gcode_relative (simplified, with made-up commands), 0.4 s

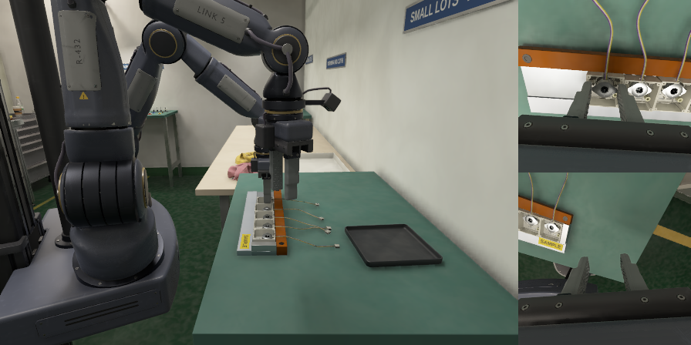R 344 -279 1072, 0 0 -100, 0 -100 0, 42. L 456 38 925, 0 0 -100, -43 -90 0, 35. Base. Camera 106 -736 1259, 37 88 -29, 92 -39 -2

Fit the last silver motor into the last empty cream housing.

T2 G91 G1 X-0.1 Y0.4 Z0.1 A0.0 B0.0 C0.0 S49.8
